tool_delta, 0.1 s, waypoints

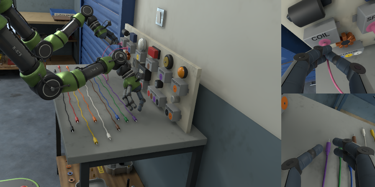R 31 531 1090, 21 57 -80, -78 -40 -49, 19, tips 0 -19 146, 12 17 147, -12 18 147. L -112 405 1689, 74 56 36, 14 40 -91, 0, tips 0 3 144, 12 -1 146, -12 -10 146. Base. Camera 580, 4 39 92, 100 -9 0

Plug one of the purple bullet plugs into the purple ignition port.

R500500499500500500501t500501500i500500500m500500500 L502499504500499500501t500484492i500513494m500515494 B500500500
